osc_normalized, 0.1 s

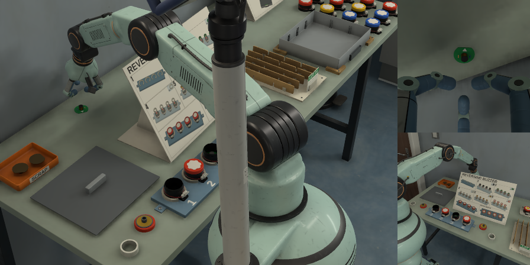R 746 -172 870, 35 -12 -93, 80 55 23, 27, tips 0 -21 132, 18 11 133, -19 11 132. Base. Camera -493 927 1996, 45 -63 -62, -81 -59 1

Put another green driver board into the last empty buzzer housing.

[0.000, 0.000, -0.024, 0.000, 0.000, 0.000, 0.63, 0.000, 0.000, 0.000, 0.000, 0.000, 0.000, 0.000, 0.000, 0.000, 0.000, 0.000, 0.000]
